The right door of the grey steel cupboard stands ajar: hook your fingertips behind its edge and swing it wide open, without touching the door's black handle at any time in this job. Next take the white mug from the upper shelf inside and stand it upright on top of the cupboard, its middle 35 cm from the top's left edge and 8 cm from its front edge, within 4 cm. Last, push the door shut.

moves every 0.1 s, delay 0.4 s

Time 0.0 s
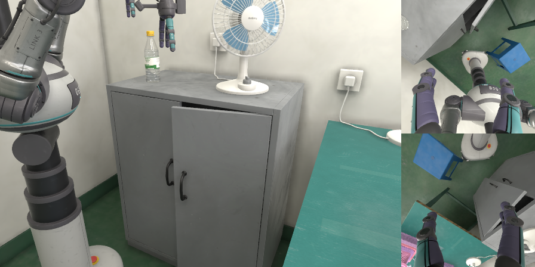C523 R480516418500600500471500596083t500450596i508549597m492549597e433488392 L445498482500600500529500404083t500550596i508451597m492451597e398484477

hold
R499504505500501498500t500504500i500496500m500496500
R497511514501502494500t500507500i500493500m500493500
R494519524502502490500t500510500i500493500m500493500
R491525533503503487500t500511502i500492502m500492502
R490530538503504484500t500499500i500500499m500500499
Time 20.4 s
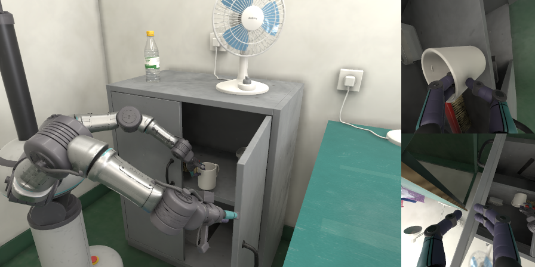C523 R515600369563553557423540549016t500486596i508513597m492513597e439553358 L498650499541584536437555445000t500502590i508491596m492492596e432588492

L497496492
L493494483501501499500
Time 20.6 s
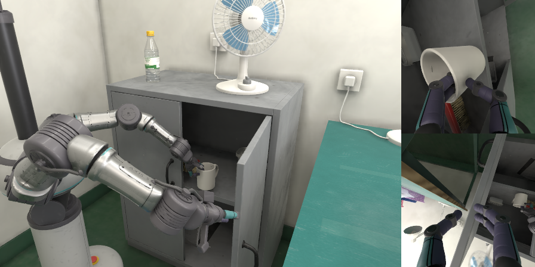C523 R515599369563553557423540549016t500486596i508513597m492513597e439552357 L497650498541584535436554445000t500502590i508491596m492492596e432586493

L490492477501502499500
L488492474501502499500
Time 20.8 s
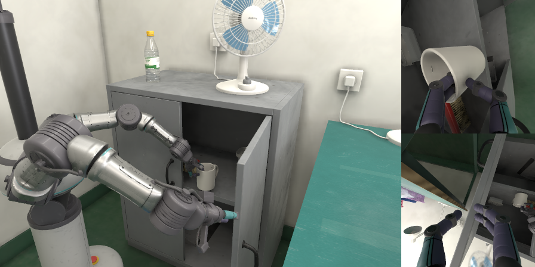C523 R514600370563553557423540549016t500486596i508513597m492513597e439552357 L497650498541584535436554445000t500502590i508491596m492492596e432586493

L487492472501502499500
L487492471500502499500t500483488
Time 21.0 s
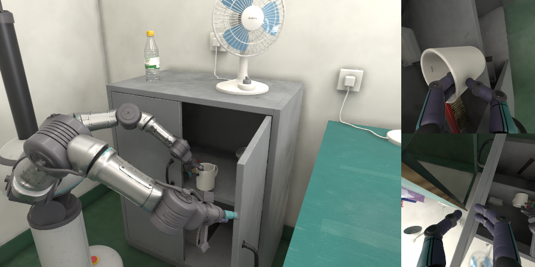C523 R514600370563553557423540549016t500486596i508513597m492513597e439552357 L496649496541584535436554446000t500502590i508491596m492492596e432585492

L488491472500502500500
L488489473501503500500
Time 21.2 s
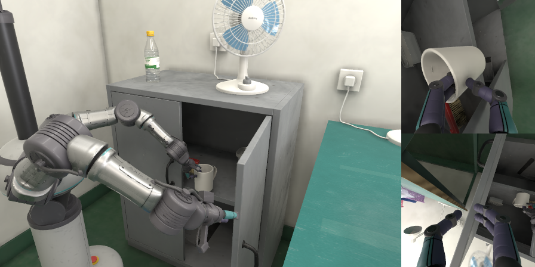C523 R514600369563553557423540549016t500486596i508513597m492513597e439552357 L494648490542584535435555447000t500502590i508491596m492492596e432582491

L487483476501503499500e496484493
L486477479500503499500
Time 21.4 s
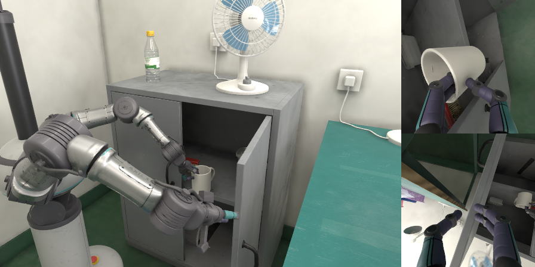C523 R514600369563553557423540549016t500486596i508513597m492513597e439552357 L491646484543583535435556448000t500502590i508491596m492492596e432578489

L486468483500503499500
L485460486500504500500t500483489i500526480m500524482
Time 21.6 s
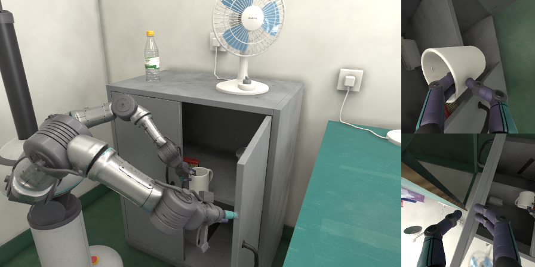C523 R514600369563553557423540549016t500486596i508513597m492513597e439552357 L489644478544583534434555449000t500502590i508491596m492492596e432575486

L485457488500504500500
L485456490501504500500
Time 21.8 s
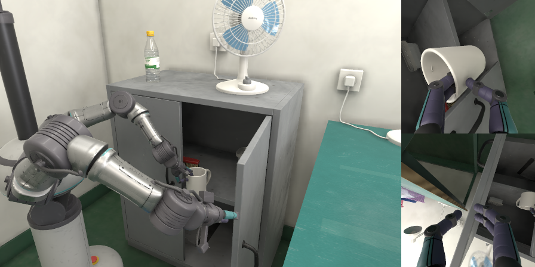C523 R514600369563553557423540549016t500486596i508513597m492513597e439553357 L486641473545583533433556451000t500502590i508491596m492492596e431571484

L487455493501503500500e480476508
L488454497500503500500
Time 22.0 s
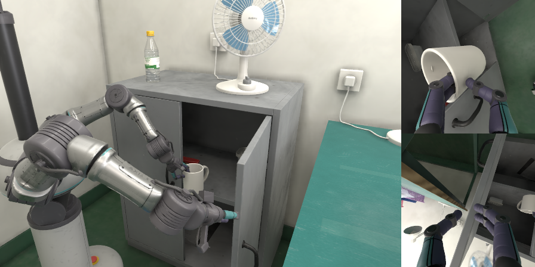C523 R515599369563553557423540549016t500486596i508513597m492513597e439553357 L483633470546583532432556453000t500502590i508491596m492492596e429566484

L490454501500503500500
L491453503500502499500
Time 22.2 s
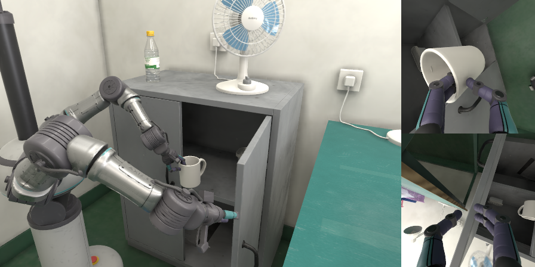C523 R514599369563553557423540549016t500486596i508513597m492513597e439553357 L480624467547583530431556455000t500502591i508491596m492492595e425559484

L491453505500502499500
L491453506e481488511
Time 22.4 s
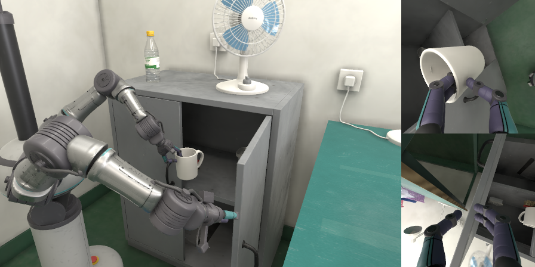C523 R514600369563553557423540549016t500486596i508513597m492513597e439553357 L477615466547583529429556457000t500502591i508491596m492492595e421554485

L491453506501502500500
L491454505501502500500
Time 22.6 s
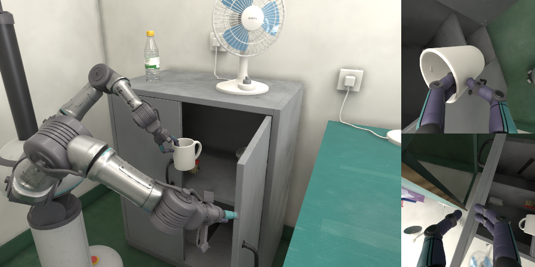C523 R514599369563553557423540549016t500486596i508513597m492513597e439553358 L475605466548583528428556458000t500502591i508492596m492492595e416549488

L491453505500502499500
L491453505500502499500
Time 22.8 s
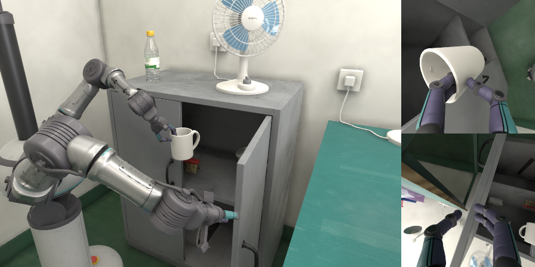C523 R514599369563553557423540549016t500486596i508513597m492513597e439553358 L473595468549583527428556459000t500502591i508492596m492492595e411546490

L491453505500502500500e490495500
L491453505500502500500
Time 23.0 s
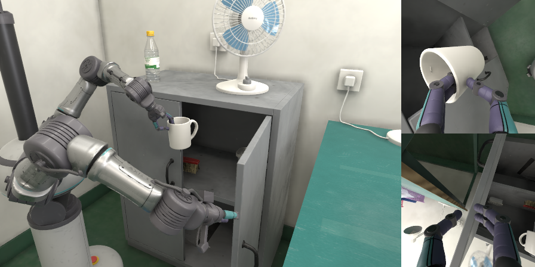C523 R514600370563553557423540549016t500486596i508513597m492513597e439553357 L471585469549583527427556460000t500502591i508492596m492492595e408544492

L491454506500502500500
L491454505501502499500t500483490i500526479
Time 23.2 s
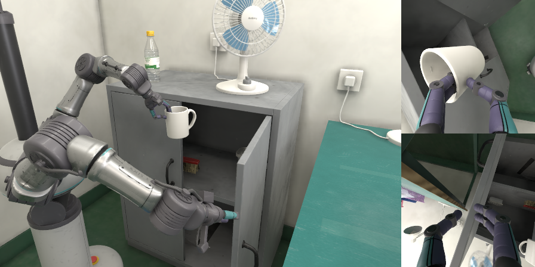C523 R514600369563553557423540549016t500486596i508513597m492513597e439553357 L469575470549583526427556461000t500502591i508492596m492492595e404542492

L492455507501502499500
L493458512
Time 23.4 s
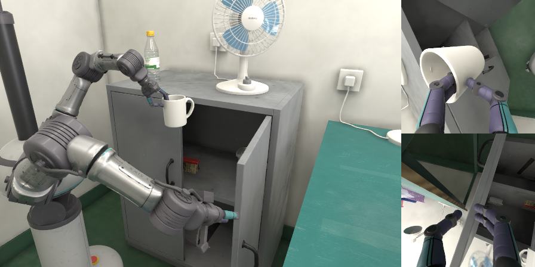C523 R514600369563553557423540549016t500486596i508513597m492513597e439553357 L467565471550583525426556462000t500502591i508492596m492492595e402540492

L497471522500501500500
L502485531
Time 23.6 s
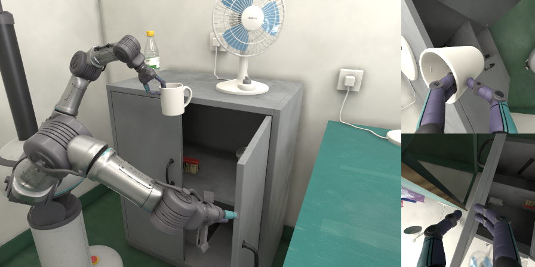C523 R514599369563553557423540549016t500486596i508513597m492513597e439553358 L465555472550583524425555463000t500502591i508492596m492492595e400539491

L506494537
L507498537
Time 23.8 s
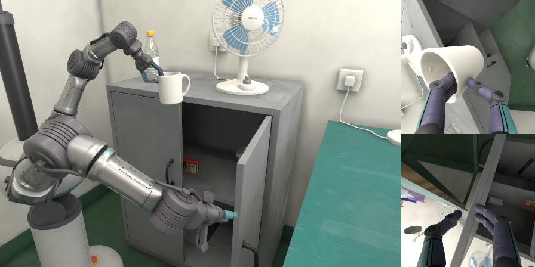C523 R514599369563553557423540549016t500486596i508513597m492513597e439553358 L463546474550583524425556465000t500502591i508492596m492492595e400538488

L507500537
L507501537
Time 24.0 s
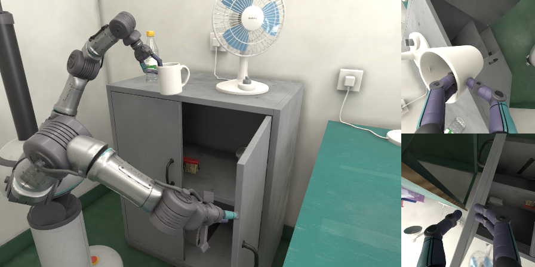C523 R514600369563553557423540549016t500486596i508513597m492513597e439553358 L463541479550583523424555465000t500502592i508492596m492492595e400538486

L507501537
L507501536
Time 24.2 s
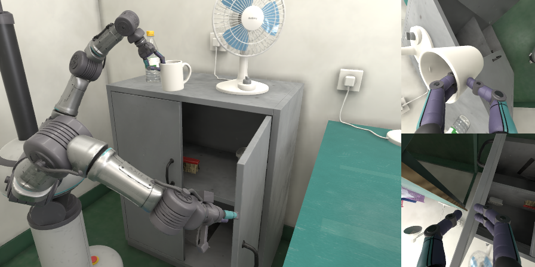C523 R514600369563553557423540549016t500486596i508513597m492513597e439553358 L465540487550583523424555465000t500502592i508492596m492492595e401539489

L507503531
L507504525
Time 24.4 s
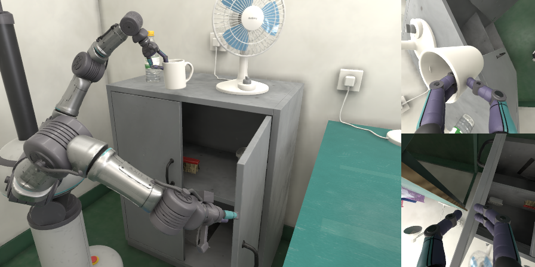C523 R514600369563553557423540549016t500486596i508513597m492513597e439553358 L466541495550583523424555465000t500502592i508492596m492492595e402540491

L506505519
L506506516
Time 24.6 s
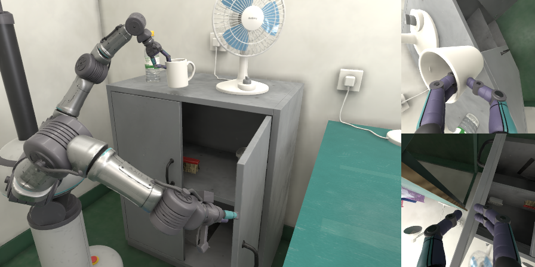C523 R514599369563553557423540549016t500486596i508513597m492513597e439553358 L468541503550583523425555465000t500502592i508492596m492493595e404542493

L505506513
L505505509501500499500
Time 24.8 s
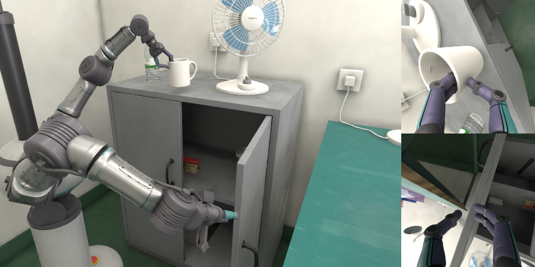C523 R514600370563553557423540549016t500486596i508513597m492513597e439553358 L469542509550583523425555465000t500502592i508492596m492493595e407544493

L502503505
hold
